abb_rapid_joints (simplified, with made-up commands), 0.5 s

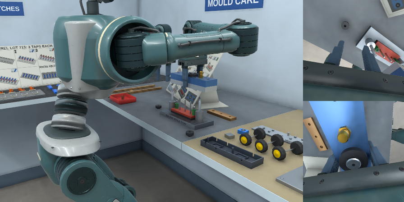R joints 94 24 -86 105 -84 95 -10, 404 -45 945, -1 0 -100, -100 -2 1, 58. L joints 96 46 -90 116 -85 92 92, 401 162 933, 0 0 -100, 37 -93 0, 42. Torso joints 331. Base. Camera -300 -906 1178, 49 83 -27, 86 -52 -2
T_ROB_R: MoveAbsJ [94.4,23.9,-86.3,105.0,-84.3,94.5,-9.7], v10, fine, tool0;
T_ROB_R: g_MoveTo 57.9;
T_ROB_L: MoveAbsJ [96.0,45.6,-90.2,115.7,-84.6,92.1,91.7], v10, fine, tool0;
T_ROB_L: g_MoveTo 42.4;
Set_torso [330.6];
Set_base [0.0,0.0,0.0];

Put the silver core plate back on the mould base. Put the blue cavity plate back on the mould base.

T_ROB_R: MoveAbsJ [93.8,16.1,-87.7,100.0,-85.7,92.6,-7.1], v100, fine, tool0;
T_ROB_R: g_MoveTo 47.9;
T_ROB_L: MoveAbsJ [90.0,52.0,-96.1,117.3,-92.7,84.9,129.7], v200, fine, tool0;
Set_torso [329.5];
